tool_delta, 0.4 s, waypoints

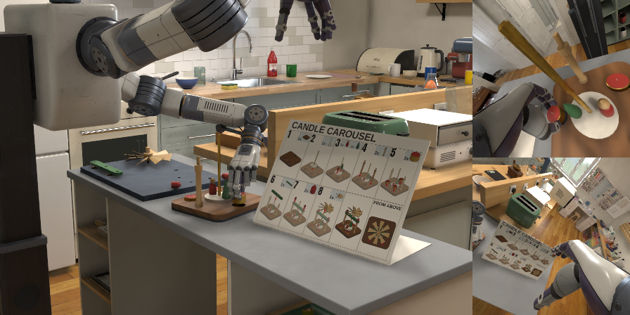R 137 58 1396, 0 100 0, 80 0 60, 96, tips 15 -12 123, 21 106 124, 4 106 125, -13 107 122, -28 104 102. L 8 506 1722, -1 100 -3, 32 3 95, 31, tips 16 -23 124, 24 -69 125, 6 -69 125, -10 -43 56, -22 -42 51. Base. Camera 563, 0 23 97, 100 0 0

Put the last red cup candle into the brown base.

R500500500 L501501507502502500485t501483496i499508498m500509497r500500500l500500500 B500500500
